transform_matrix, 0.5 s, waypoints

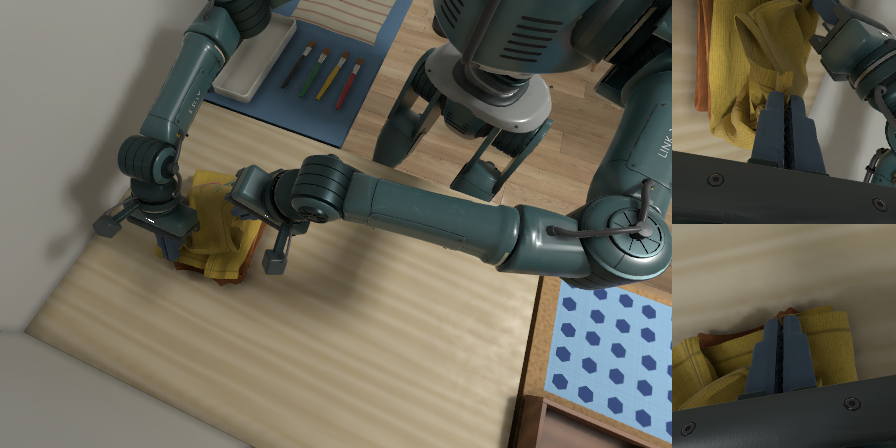R 695 -205 71, 40 14 -91, 33 -94 0, 2. L 564 -110 191, 28 -60 -75, 31 -68 66, 3. Base. Camera 631 146 684, -29 -25 -93, -68 74 1
right matrix: 0.856 0.331 0.398 0.695 0.301 -0.944 0.138 -0.205 0.421 0.002 -0.907 0.071; gripper: 0.002
left matrix: 0.909 0.311 0.279 0.564 0.417 -0.679 -0.604 -0.110 0.002 0.665 -0.747 0.191; gripper: 0.003
base: 0.000 0.000 0.000

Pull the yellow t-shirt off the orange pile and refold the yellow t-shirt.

right matrix: 0.830 0.423 0.363 0.687 0.367 -0.905 0.217 -0.198 0.420 -0.047 -0.906 0.074; gripper: 0.000
left matrix: 0.909 0.311 0.278 0.564 0.417 -0.680 -0.603 -0.110 0.001 0.664 -0.748 0.191; gripper: 0.000
